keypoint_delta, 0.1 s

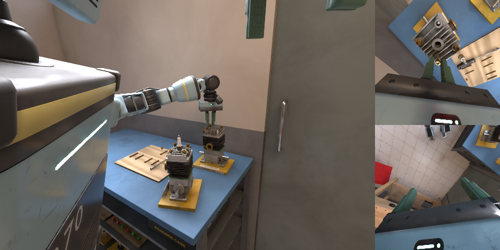R 95 -45 195, 0 100 0, -14 0 99, 110. L 106 275 893, -1 100 1, -99 -1 -13, 17. Base. Camera 489, -1 30 96, 100 4 0

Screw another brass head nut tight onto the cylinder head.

R500500500 L500500501506500482494500514 B500500500
